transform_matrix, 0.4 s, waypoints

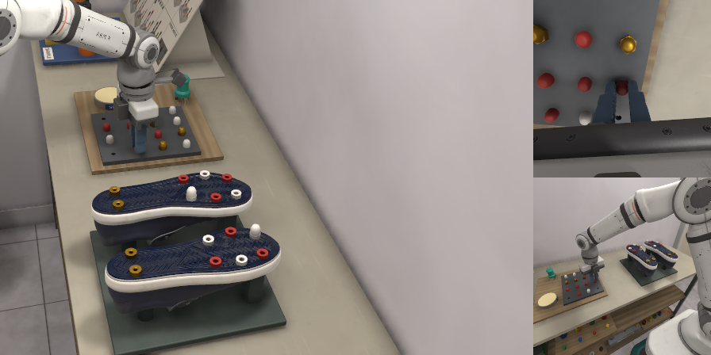R 478 335 820, 0 0 -100, 21 -98 0, 14. Base. Camera 281 -868 1663, 30 74 -60, 95 -31 10
matrix: 0.978 0.208 0.002 0.478 0.208 -0.978 -0.004 0.335 0.001 0.004 -1.000 0.820; gripper: 0.014
base: 0.000 0.000 0.000

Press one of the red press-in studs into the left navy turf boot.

matrix: 0.977 0.211 0.002 0.484 0.211 -0.977 -0.001 0.322 0.002 0.002 -1.000 0.850; gripper: 0.000
